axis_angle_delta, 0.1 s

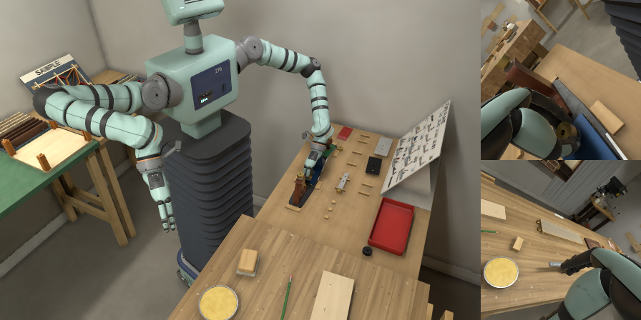R 397 -468 419, 0 1 -100, 87 -50 0, 81, tips 13 -10 103, 18 89 104, 3 90 105. L 355 234 43, 0 1 -100, -25 97 1, 18, tips 16 -24 104, 20 -54 105, 5 -55 104. Base. Camera 972 -768 1081, -55 54 -63, 72 69 -5

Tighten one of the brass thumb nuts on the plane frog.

right position: 0.0 0.2 0.1; rotation: -0.95 -0.30 0.06 0.1
left position: 0.1 0.1 0.1; rotation: -0.02 0.01 -1.00 25.5; gripper: 0.3; thumb: -0.3 -1.5 -0.4; index: -0.2 0.8 -0.2; middle: 0.0 0.8 -0.3
base: 0.0 0.0 0.0
